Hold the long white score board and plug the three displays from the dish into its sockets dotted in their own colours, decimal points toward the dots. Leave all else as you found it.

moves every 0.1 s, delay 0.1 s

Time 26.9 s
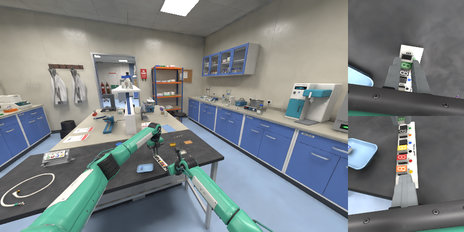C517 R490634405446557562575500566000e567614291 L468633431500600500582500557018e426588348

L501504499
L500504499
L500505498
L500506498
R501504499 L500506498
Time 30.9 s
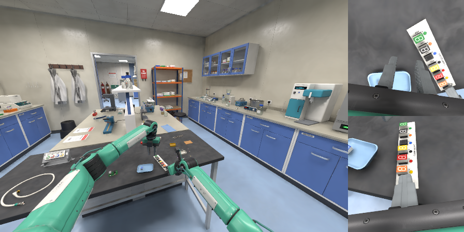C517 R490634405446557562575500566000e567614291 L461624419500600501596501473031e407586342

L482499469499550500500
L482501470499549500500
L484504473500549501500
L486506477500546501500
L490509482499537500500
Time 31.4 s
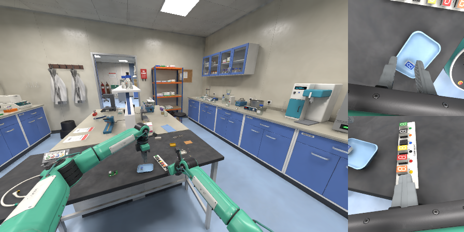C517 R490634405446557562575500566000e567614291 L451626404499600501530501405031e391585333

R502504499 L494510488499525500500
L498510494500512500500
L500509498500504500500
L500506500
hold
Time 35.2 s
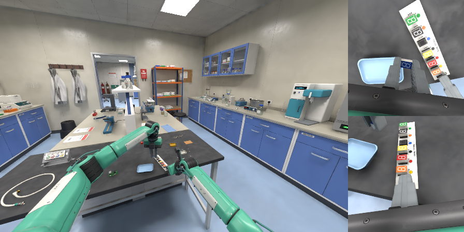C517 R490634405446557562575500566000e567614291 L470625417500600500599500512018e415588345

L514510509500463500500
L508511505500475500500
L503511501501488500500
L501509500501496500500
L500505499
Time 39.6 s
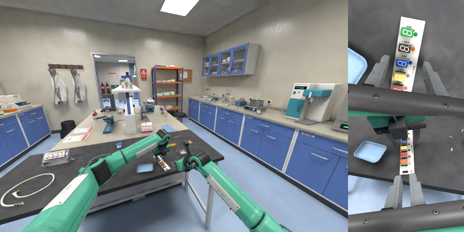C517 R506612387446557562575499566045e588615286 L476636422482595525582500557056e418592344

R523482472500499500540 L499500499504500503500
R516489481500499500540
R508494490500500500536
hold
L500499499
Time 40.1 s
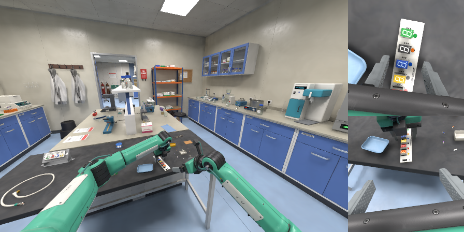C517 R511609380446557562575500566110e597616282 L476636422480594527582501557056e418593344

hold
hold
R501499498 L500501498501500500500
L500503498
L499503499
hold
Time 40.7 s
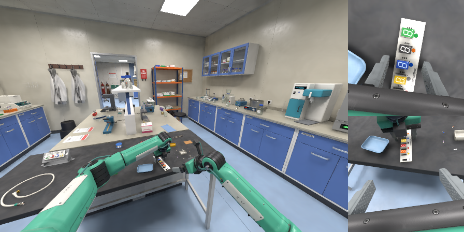C517 R511609380446557562575500566110e597616282 L476637422480594528582500557056e417593344

hold
L501498499501499500460
L501498499501499500460
L500498498500500500460
L500499498500500500490
L500499499500500500490
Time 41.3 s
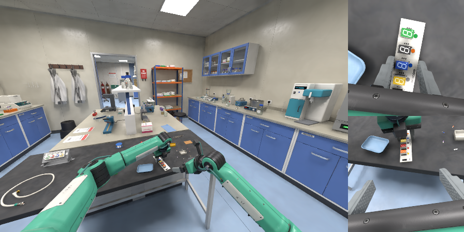C517 R511609380446557562575500566110e597616282 L476637422480594528582500558039e417593344

L501499499500500500490
hold
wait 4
L500488499
L500478499500501500500
L496477500500505500500
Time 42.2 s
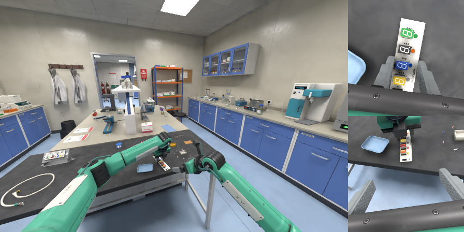C517 R511609380446557562575500566110e597616282 L476635422480594528582500558039e417592344

L491482501500512501500
L483486504500522500500
L477488506500530500500
L470491507500534500500
L465493508500536500500
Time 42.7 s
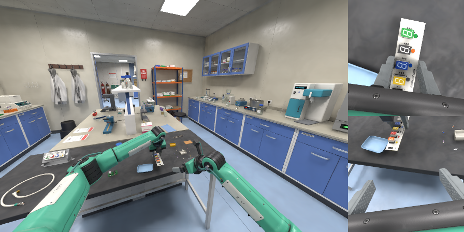C517 R511609380446557562575500566110e597616282 L467627425491594533597500524039e404588340

L463495509500536500500
L463496509501536500500
L463498508501537500500
L462499507500537500500
L462501507500537500500
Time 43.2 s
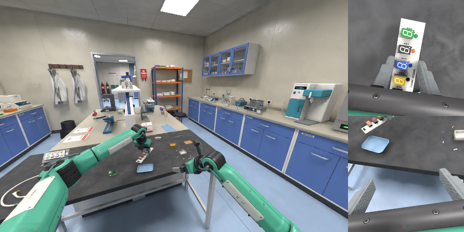C517 R512609380446557562575500566110e597616282 L448626430514594531591500458039e391585333

L463503507501537500500
L467506505501536501500
L473507503500533501500
L481509501500526501500
L488511500501517501500
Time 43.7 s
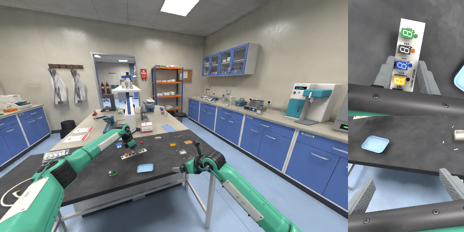C517 R512609380446557562575500566110e597616282 L430630433531594515545499411039e392585334

L494515499501508501500
L498517499
L500514499
L501508499500500500500
L501502498
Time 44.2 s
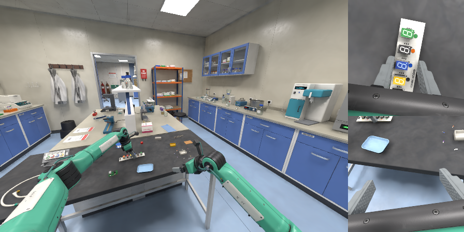C517 R512609380446557562575500566110e597616282 L428637434531594513539500408039e393588334

hold
hold
L501500499500500500519
L501497498
L500486498
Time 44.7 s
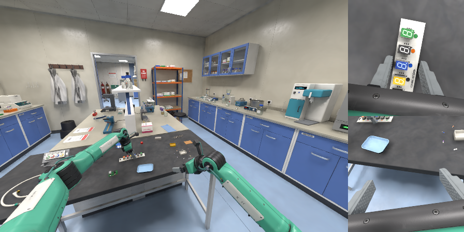C517 R512609380446557562575500566110e597616282 L428638434532594513539500408058e393588334

L498471497500500500540
L494455495500500500540
L488444493500500500531
L481441491
L478445489
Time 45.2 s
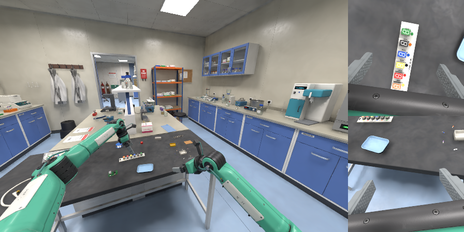C517 R512609380446557562575500566110e597616282 L423615432532594513539500408110e390579333

L480457490
L484469491
L492484494
L497494497
hold
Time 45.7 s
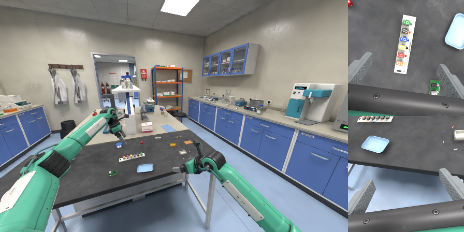C517 R512609380446557562575500566110e597616282 L416601429532594513539500408110e387574332

hold
hold
hold
hold
hold
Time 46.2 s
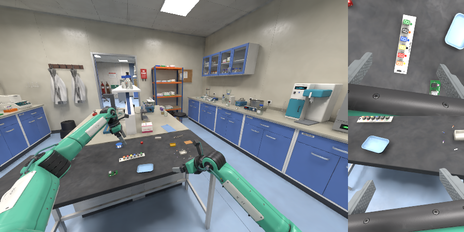C517 R512609380446557562575500566110e597616282 L416601429531594513539500408110e387574332

hold
hold
hold
hold
hold
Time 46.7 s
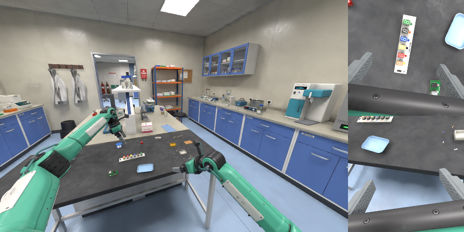C517 R512609380446557562575500566110e597616282 L416601429531594513539500408110e387574332

done
